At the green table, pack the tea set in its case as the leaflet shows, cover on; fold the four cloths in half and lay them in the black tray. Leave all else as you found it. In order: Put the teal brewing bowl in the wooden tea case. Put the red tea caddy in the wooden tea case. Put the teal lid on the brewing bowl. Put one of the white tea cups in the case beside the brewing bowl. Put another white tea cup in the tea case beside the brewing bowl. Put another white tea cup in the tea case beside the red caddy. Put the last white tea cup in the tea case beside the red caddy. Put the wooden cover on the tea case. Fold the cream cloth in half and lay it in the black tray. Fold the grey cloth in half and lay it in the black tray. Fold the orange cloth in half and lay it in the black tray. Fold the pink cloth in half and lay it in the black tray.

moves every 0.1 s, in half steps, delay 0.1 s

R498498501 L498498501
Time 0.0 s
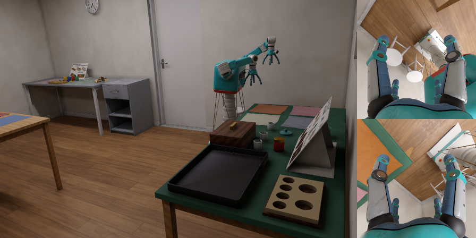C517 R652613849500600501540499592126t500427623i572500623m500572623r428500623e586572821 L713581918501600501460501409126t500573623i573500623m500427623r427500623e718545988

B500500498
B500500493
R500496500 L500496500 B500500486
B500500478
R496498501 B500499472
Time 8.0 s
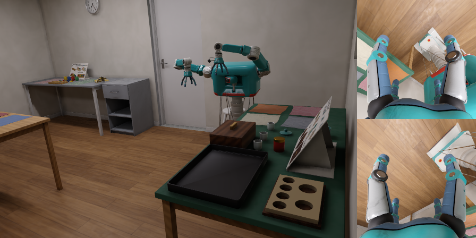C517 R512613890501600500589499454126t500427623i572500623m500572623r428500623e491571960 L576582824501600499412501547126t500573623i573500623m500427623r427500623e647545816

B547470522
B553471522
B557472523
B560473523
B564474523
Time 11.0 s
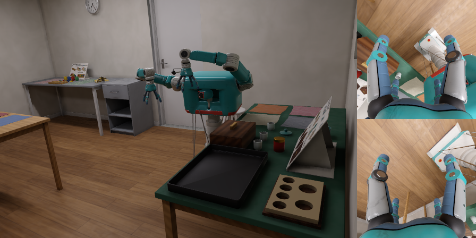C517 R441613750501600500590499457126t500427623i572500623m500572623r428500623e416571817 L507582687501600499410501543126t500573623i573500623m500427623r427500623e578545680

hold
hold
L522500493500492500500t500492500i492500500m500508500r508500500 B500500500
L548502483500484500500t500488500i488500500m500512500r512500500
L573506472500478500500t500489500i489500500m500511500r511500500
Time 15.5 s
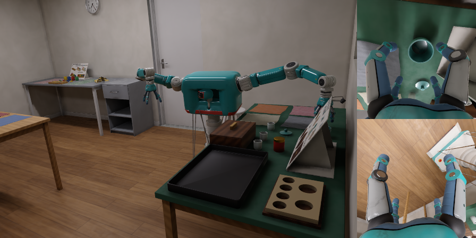C517 R441613750501600500590499457126t500427623i572500623m500572623r428500623e416571817 L703631633500600500534500406100t500557623i557500623m500443623r443500623e681568703

hold
hold
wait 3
L498496501
hold
L500496500
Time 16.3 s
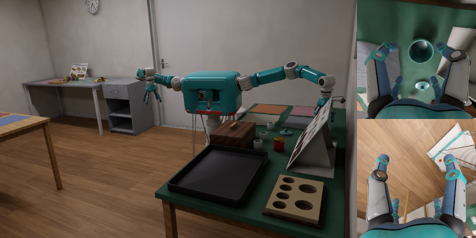C517 R441613750501600500591499457126t500427623i572500623m500572623r428500623e416571817 L702631633500600500534500406100t500557623i557500623m500443623r443500623e682568703

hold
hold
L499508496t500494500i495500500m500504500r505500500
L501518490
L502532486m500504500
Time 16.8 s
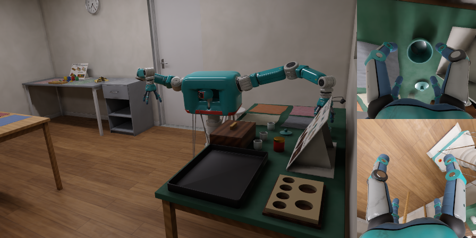C517 R441613750501600500591499457126t500427623i572500623m500572623r428500623e416571817 L702633632500600500534499406094t500553623i554500623m500446623r446500623e681569701

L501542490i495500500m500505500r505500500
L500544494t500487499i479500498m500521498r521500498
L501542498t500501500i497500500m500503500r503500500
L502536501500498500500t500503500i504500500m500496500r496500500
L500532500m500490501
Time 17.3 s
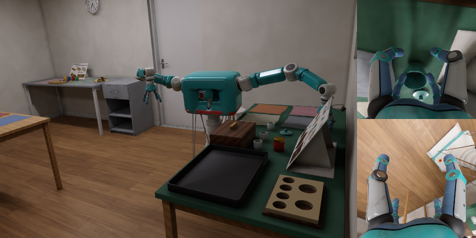C517 R441613750501600500590499457126t500427623i572500623m500572623r428500623e416571817 L702643631500600500535500406076t500547623i543500623m500458621r457500623e679570697

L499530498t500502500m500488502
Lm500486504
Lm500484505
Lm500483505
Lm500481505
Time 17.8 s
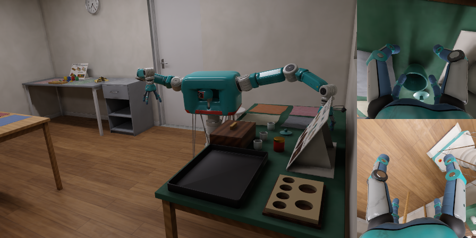C517 R441613750501600500590499457126t500427623i572500623m500572623r428500623e416571817 L703644631499600502535502406080t500551623i550500623m500458619r450500623e678571695

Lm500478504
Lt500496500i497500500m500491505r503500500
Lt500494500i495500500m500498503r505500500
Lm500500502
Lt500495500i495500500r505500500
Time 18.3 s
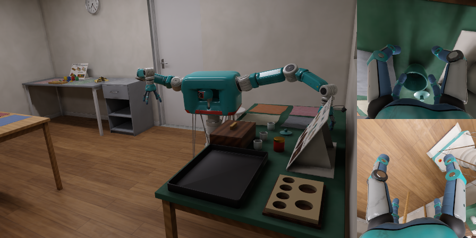C517 R441613750501600500591499457126t500427623i572500623m500572623r428500623e416571817 L703644631499600503535503406074t500547623i547500623m500459620r453500623e678571695

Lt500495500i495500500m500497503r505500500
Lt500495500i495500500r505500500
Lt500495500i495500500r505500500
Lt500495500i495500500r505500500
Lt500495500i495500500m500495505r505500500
